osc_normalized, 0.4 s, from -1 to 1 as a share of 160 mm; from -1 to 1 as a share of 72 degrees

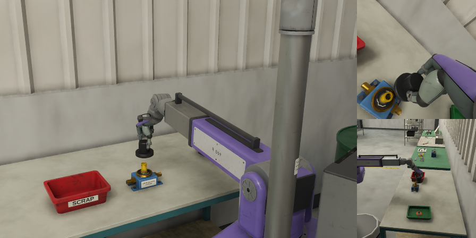R 774 -209 157, 0 0 -100, 98 -20 0, 19, tips 15 18 122, 14 71 123, 7 33 70, -8 29 64, -17 31 56. Camera -368 817 759, 65 -70 -31, -73 -68 1

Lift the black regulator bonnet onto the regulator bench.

[0.251, -0.251, -0.405, -0.004, 0.001, -0.057, 0.92, 0.000, 0.000, 0.000, 0.000, 0.000, 0.000, 0.000, 0.000, 0.000, 0.000, 0.000, 0.000, 0.000, 0.000, 0.000]
